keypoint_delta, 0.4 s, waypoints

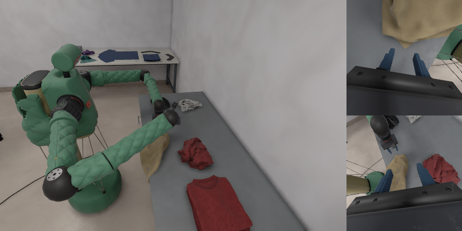R 18 647 839, 2 66 75, 100 0 -3, 61. L -69 933 1138, 0 100 0, -98 0 -22, 47. Base. Camera 1814, 3 58 81, 100 -5 0

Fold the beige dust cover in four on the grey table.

R500500500 L502570496501501494497501506 B500500500
